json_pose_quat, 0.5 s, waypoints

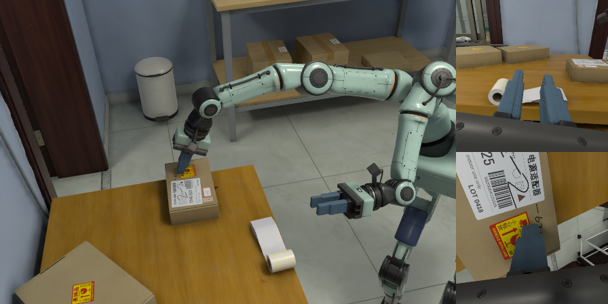R 430 -672 63, 27 -31 -91, 60 -69 41, 0. L 407 -258 96, 75 -65 10, -63 -76 -18, 25. Camera 1183 48 875, -65 -47 -60, -55 83 -6
{"right": {"position": [0.430, -0.672, 0.063], "rotation": [0.195, 0.916, 0.343, 0.074], "gripper": 0.000}, "left": {"position": [0.407, -0.258, 0.096], "rotation": [0.194, 0.604, -0.290, 0.717], "gripper": 0.025}}

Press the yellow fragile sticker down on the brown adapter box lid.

{"right": {"position": [0.429, -0.670, 0.067], "rotation": [0.191, 0.917, 0.343, 0.072]}, "left": {"position": [0.407, -0.259, 0.095]}}
